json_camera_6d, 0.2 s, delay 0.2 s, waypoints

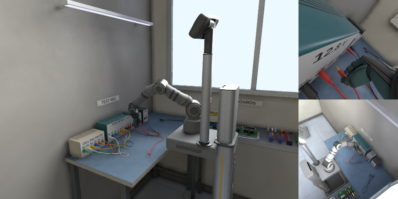R -112 226 1617, -11 97 23, 46 -16 87, 6, tips 13 30 105, 17 51 105, 3 46 105. Base. Camera 625, -2 -98 -22
{"arm": {"position": [-0.112, 0.226, 1.617], "rotation": [-0.882, -0.199, 0.427, 0.459, -0.155, 0.875], "gripper": 0.006, "thumb": [0.013, 0.030, 0.105], "index": [0.017, 0.051, 0.105], "middle": [0.003, 0.046, 0.105]}, "base": [0.000, 0.000, 0.000]}

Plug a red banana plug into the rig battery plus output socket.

{"arm": {"position": [-0.115, 0.226, 1.617], "rotation": [-0.912, -0.168, 0.374, 0.400, -0.158, 0.903], "gripper": 0.000, "thumb": [0.014, 0.045, 0.099], "index": [0.017, 0.041, 0.102], "middle": [0.004, 0.040, 0.103]}, "base": [0.000, 0.000, 0.000]}
